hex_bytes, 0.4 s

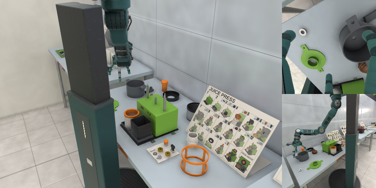R -176 702 1645, -1 100 1, 92 1 -40, 148, tips 0 -84 152, 73 42 152, -73 42 152. Base. Camera 860, -1 46 89, 100 2 0

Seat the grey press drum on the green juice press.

98CC1E9357FA7F874E000800800800800800800800800800800800800
